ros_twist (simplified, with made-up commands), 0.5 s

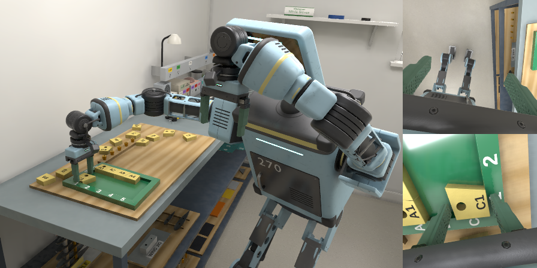R 534 -582 892, 0 0 -100, 95 30 0, 60. L 431 -35 1225, 1 0 -100, 0 -100 0, 110. Base. Camera 1066 452 1513, -70 -61 -37, -67 74 6

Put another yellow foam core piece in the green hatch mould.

right_twist: {linear: {x: -0.118, y: -0.011, z: 0.054}, angular: {x: 0.01, y: 0.00, z: 0.24}}
right_gripper: {position: 0.068}
left_twist: {linear: {x: 0.000, y: 0.000, z: 0.000}, angular: {x: 0.00, y: 0.00, z: 0.00}}
left_gripper: {position: 0.110}
cmd_vel: {linear: {x: 0.000, y: 0.000}, angular: {z: 0.000}}
